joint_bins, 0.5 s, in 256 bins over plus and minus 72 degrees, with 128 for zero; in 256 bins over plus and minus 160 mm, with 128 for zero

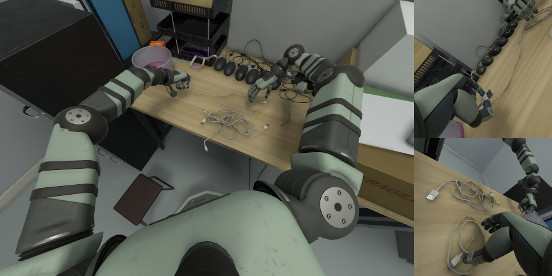R joints 110 47 7 45 -62 -83 -63, 489 -419 791, -9 2 -100, 6 100 2, 67, tips 13 0 105, 18 79 106, 4 79 105, -10 79 102. L joints 97 0 63 46 15 -22 -77, 664 -109 805, 15 -25 -96, -49 82 -30, 5, tips 14 -26 90, 15 -50 92, 5 -38 53, -8 -37 47. Torso joints 568. Camera 116 -24 1282, 45 -16 -88, -33 -94 0

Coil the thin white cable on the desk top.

140 126 119 142 154 133 103 209 128 128 128 128 128 128 128 128 128 128 128 128 128 128 128 128 128 128 128 0 128 128 128 128 128 128 128 128 128 128 128 128 129
